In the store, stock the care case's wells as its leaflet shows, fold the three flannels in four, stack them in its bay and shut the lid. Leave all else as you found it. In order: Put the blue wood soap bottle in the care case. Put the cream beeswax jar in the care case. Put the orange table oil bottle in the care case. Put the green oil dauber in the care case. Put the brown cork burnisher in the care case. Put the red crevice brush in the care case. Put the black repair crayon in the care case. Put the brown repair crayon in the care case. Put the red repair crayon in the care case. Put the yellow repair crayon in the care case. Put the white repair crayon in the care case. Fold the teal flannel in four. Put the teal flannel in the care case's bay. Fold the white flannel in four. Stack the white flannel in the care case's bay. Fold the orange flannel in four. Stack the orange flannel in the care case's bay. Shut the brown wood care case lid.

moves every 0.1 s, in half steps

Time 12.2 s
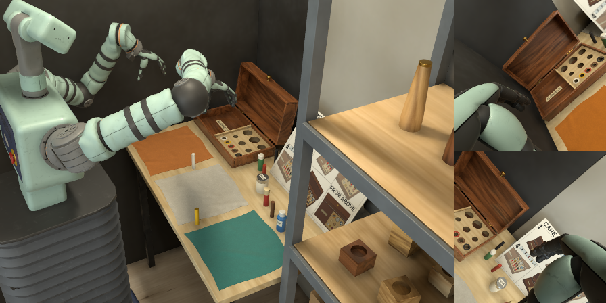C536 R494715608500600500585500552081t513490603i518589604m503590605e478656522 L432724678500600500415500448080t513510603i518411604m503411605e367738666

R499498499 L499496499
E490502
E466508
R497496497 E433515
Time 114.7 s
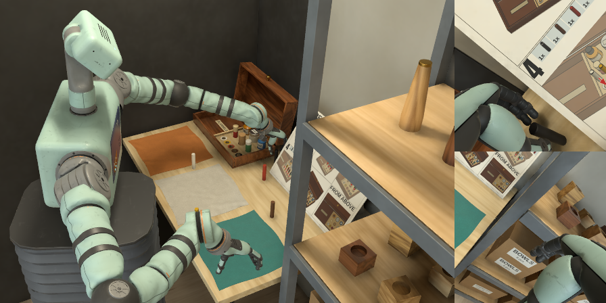C536 R509755477500600500597500524081t513490603i518589604m503590605e449701407 L549790652500600500408500461030t513482605i518439606m504439606e456724647

L498498499
hold
hold
L496496501t500496500i500505500m500503500
L495496502t500494500i500507500m500506500
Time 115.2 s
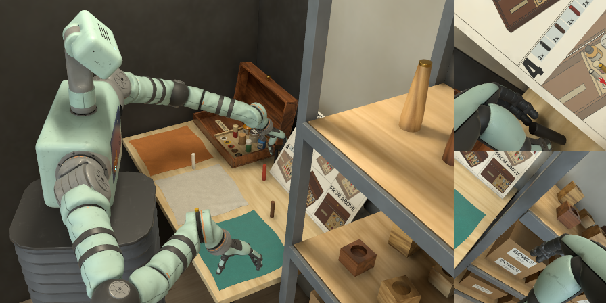C536 R509755477500600500597500524081t513490603i518589604m503590605e449701407 L549790652500600500408500461026t513480605i518441606m504440606e456724647

hold
Lt500495500i500507500m500506500
Lt500496500i500507500m500506500
Lt500496500i500507500m500506500
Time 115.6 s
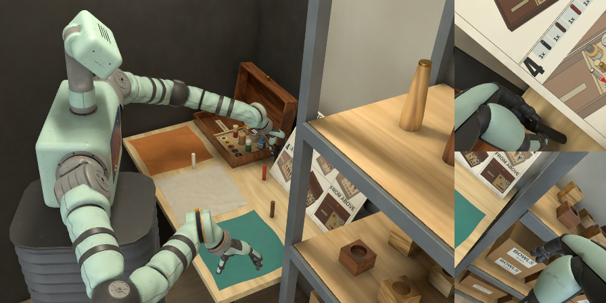C536 R509755477500600500597500524081t513490603i518589604m503590605e449701407 L549790652500600500408500461013t513474605i518449606m504448606e456724647

Lt500495500i500507500m500506500
Lt499500500i500502499m500506500
Lm500506500
Lt500500499m500506499
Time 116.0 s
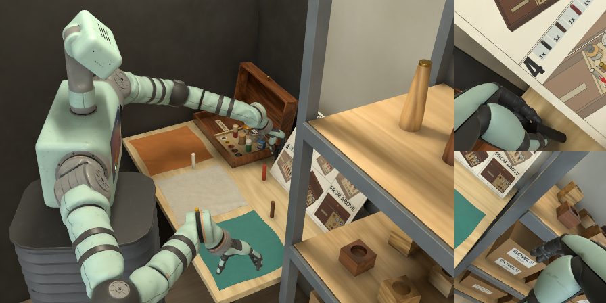C536 R509755477500600500597500524081t513490603i518589604m503590605e449701407 L549790652500600500408500461009t512475605i518451606m504455606e456724647

Lt501493499i500506499m500501499
Lt502488497i500509498m500500498
Lt502484495i499512496m500501498
Li499512496
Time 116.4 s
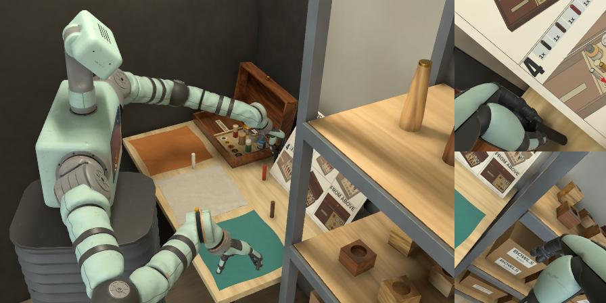C536 R509755477500600500597500524081t513490603i518589604m503590605e449701407 L549790652500600500408500461005t512472604i518452606m504457604e456724647

Lt502487496
Li499513495
L498492499i498514495
L498478499
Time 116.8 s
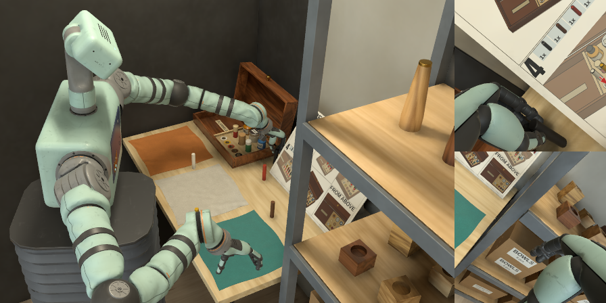C536 R509755477500600500597500524081t513490603i518589604m503590605e449701407 L549789652500600500408500461004t511471604i519452607m504457603e456724647

L498462499
L497444501e497472520
L494434498t504488496
L484436490
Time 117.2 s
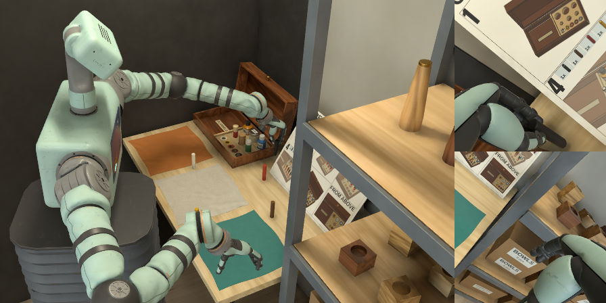C536 R509755477500600500597500524081t513490603i518589604m503590605e449701407 L548777652500600500408500461004t511471604i519452607m504457603e454719652

L470446483500502500500
L451468477499504502500
L436488470499506502500
L431498468500506500500t505488497
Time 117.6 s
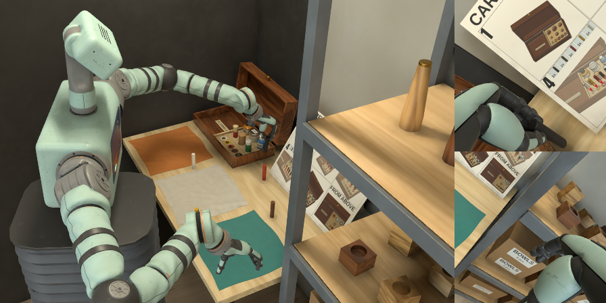C536 R509755477500600500597500524081t513490603i518589604m503590605e449701407 L537772647500600501407500464004t511471604i519452607m504457603e446715658

L429498472500506500500
L427498484499506502500
L427498498499508502500
L435498524499510502500
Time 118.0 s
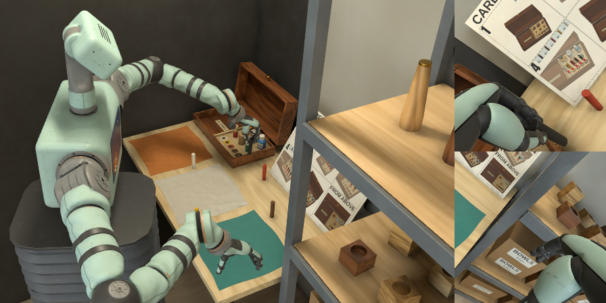C536 R509755477500600500597500524081t513490603i518589604m503590605e449701407 L522772645500600501405500469004t513472605i519452607m504458603e434711665

L445500545499508502500
L456506548500506500500
L469512542498506499500
L485518525
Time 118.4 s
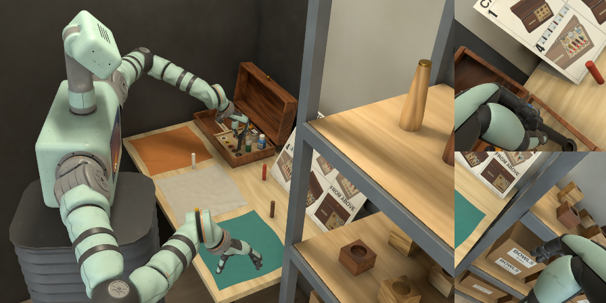C536 R509755477500600500597500524081t513490603i518589604m503590605e449701407 L513774654500600500403500474004t513472605i519452607m504458603e424704669

L497522508
L500514500
L498502499502500501500
L498498499
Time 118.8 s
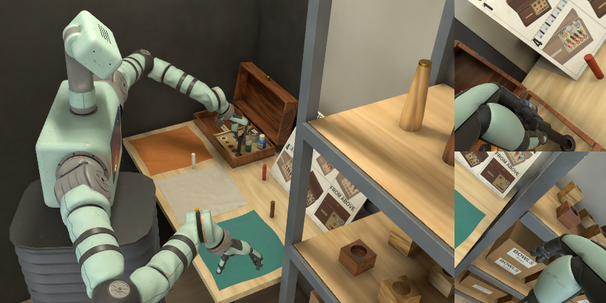C536 R509755477500600500597500524081t513490603i518589604m503590605e449701407 L514777655500600501403500474004t513472605i519452607m504458603e424706668

hold
hold
hold
L496502501498500495500
L492508504497500490500
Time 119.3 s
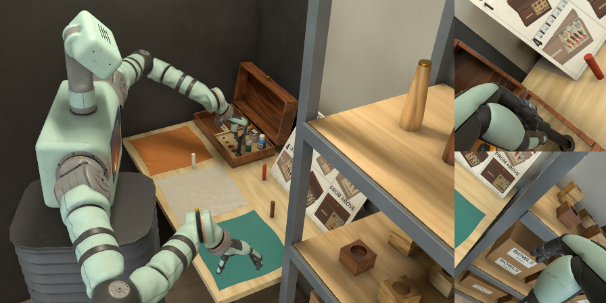C536 R509755477500600500597500524081t513490603i518589604m503590605e449701407 L513778655502600500403502474004t513472605i519452607m504458603e424707668

L492508506497500490500
L494506504496500492500
L496504501
L498500499501500498500
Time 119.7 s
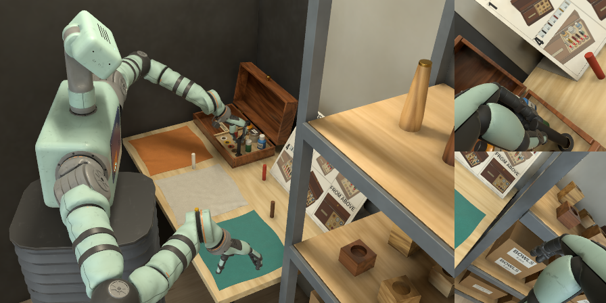C536 R509755477500600500597500524081t513490603i518589604m503590605e449701407 L513780656506600498404506474004t513472605i519452607m504458603e421708668

hold
hold
hold
L498498499
L498500499
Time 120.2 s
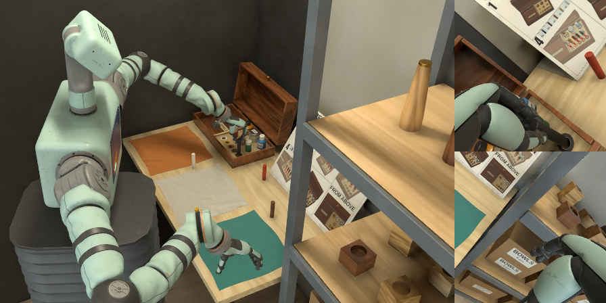C536 R509755477500600500597500524081t513490603i518589604m503590605e449701407 L513780656507600498404506474004t513472605i519452607m504458603e421708668

L498502499
L497504501t505488496i498514494
L497504501
L498502499
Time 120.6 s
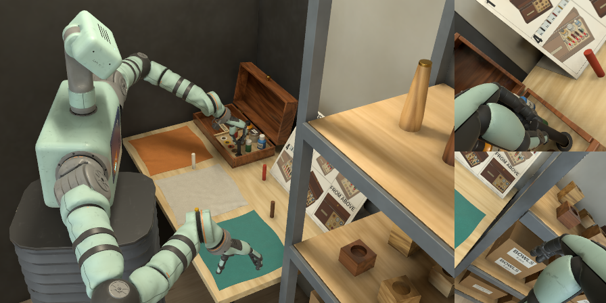C536 R509755477500600500597500524081t513490603i518589604m503590605e449701407 L513781656506600498404506474005t515473605i518452606m504458603e421709668

L498502499
L498502499
L498504499t501486495i499513495
L499506497
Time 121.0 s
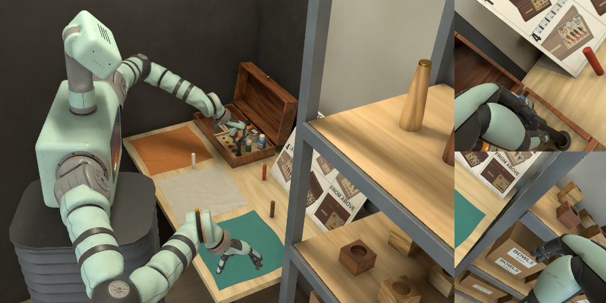C536 R509755477500600500597500524081t513490603i518589604m503590605e449701407 L513783656506600498404506474005t515473605i518452606m504458603e422710668

L499506497
L498508499
L498508499
L498506499
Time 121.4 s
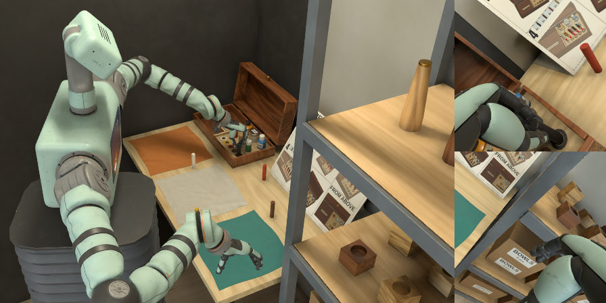C536 R509755477500600500597500524081t513490603i518589604m503590605e449701407 L513785656506600498404506474005t514472605i518452606m504458603e422712667

L498504499
L498504499
L498502499
L498502499t502487496
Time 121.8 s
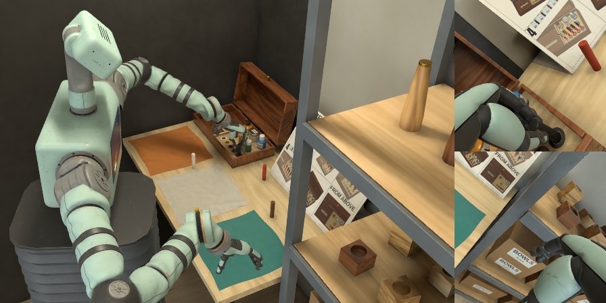C536 R509755477500600500597500524081t513490603i518589604m503590605e449701407 L513787656506600498404506474005t514472605i518452606m504458603e422713667

L498502499
L498500499
L498500499
L498500499
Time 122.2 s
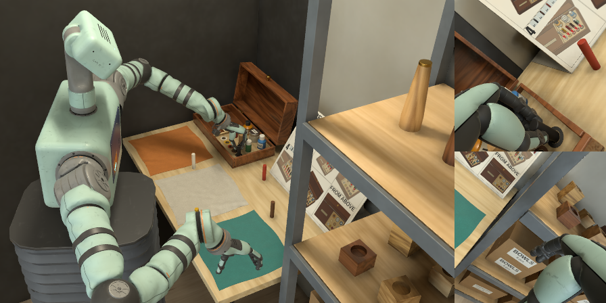C536 R509755477500600500597500524081t513490603i518589604m503590605e449701407 L513787656507600498404506474005t514472605i518452606m504458603e422714667

L498500499
hold
Lt501487496
hold
Lt501491497i499510496
Lt500497499i500503499
Lt500501500i500499500m500499500
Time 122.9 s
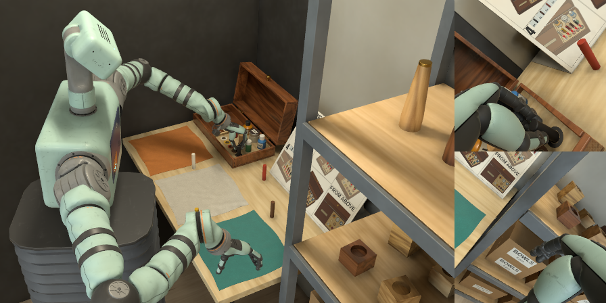C536 R509755477500600500597500524081t513490603i518589604m503590605e449701407 L513788656507600498404506474006t514473605i518451606m504457603e422714667

Lt500501500i500499500m500498500
Lt501502500i500498500m500497500
Lt501502500i500498500m500497500
Lt500505500i500493499m500493501
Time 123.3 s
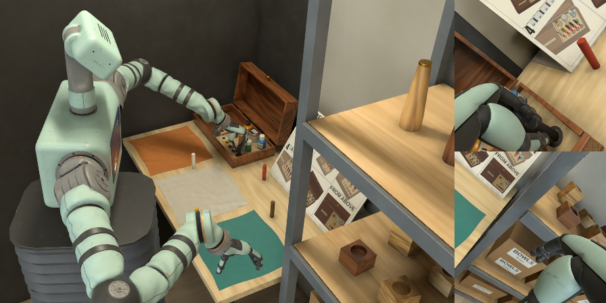C536 R509755477500600500597500524081t513490603i518589604m503590605e449701407 L513788656506600498404506474011t514475605i518449606m504454603e422714667

Lt499504500i500495499m500492501
Lt499501500m500493502
Lt499499500i500499500m500495501
Lt499498500i500501500
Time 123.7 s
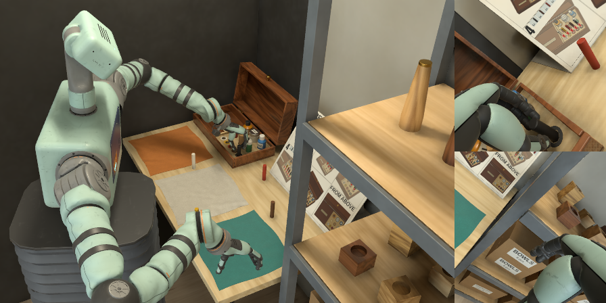C536 R509755477500600500597500524081t513490603i518589604m503590605e449701407 L513788656506600498404506474019t513477605i518444606m504447605e422714667

hold
hold
hold
L498478499t500505500i500495500m500494501
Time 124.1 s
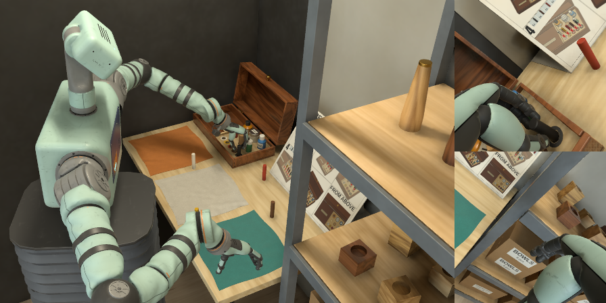C536 R509755477500600500597500524081t513490603i518589604m503590605e449701407 L513787656506600498404506474018t513476605i518445606m504446605e422714667

L499460497e501466509
L503450486500502500500m500495500
L508450469
L517468449499504502500
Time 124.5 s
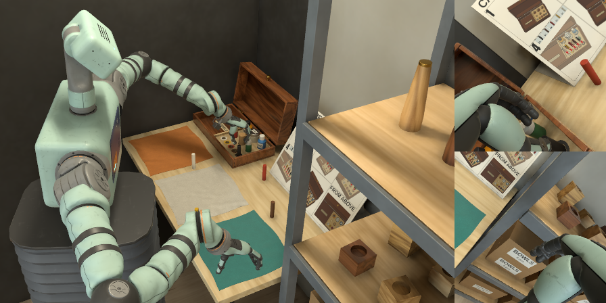C536 R509755477500600500597500524081t513490603i518589604m503590605e449701407 L514778651506600498403506475028t512481605i518441606m504440605e423708668

L523486434499506502500
L525494426500506500500
L526496424502506501500
L524496424501508503500
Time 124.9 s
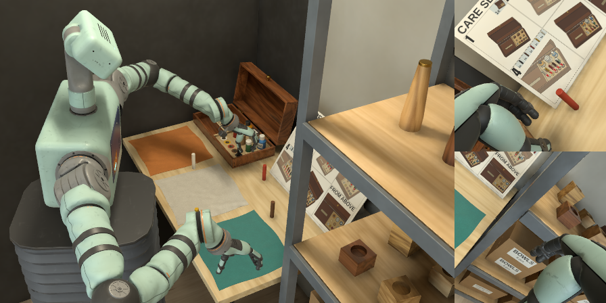C536 R509755477500600500597500524081t513490603i518589604m503590605e449701407 L520777635505600499402505480028t513481605i518440606m504440605e430714665

L523496426499508502500
L523498426500506500500
L523498426500506500500
L525496426499506502500
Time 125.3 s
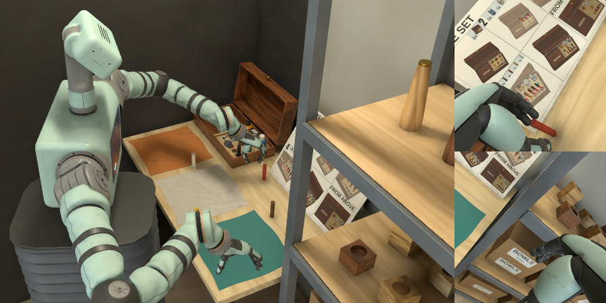C536 R509755477500600500597500524081t513490603i518589604m503590605e449701407 L526777619504600499401504485028t513481605i518440606m504440605e439722659

L525496426501506503500
L525496426501506503500
L525496426500506500500
L523496426500506500500
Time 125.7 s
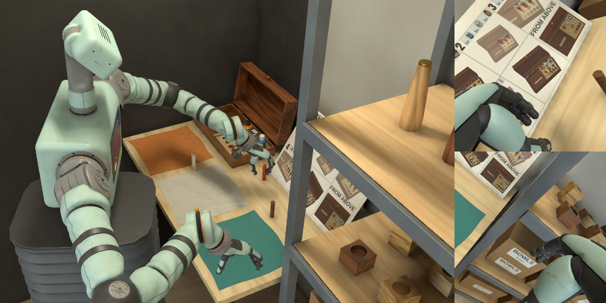C536 R509755477500600500597500524081t513490603i518589604m503590605e449701407 L532777602502600499401502490028t513481605i518440606m504440605e449728650

L523496426500506500500e549512455
L523496426499508502500
L524498428499508502500
L524506430500506500500
